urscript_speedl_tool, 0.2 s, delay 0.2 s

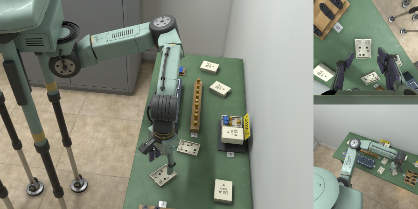R 22 925 691, -1 100 1, -64 -1 77, 64. Base. Camera 993, 0 70 72, 100 -1 0

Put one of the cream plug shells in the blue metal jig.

speedl(in_tool([-0.003, 0.001, 0.010, 0.00, 0.00, 0.00]), a=5)
rq_move(119)
set_base([0.000, 0.000, 0.00])
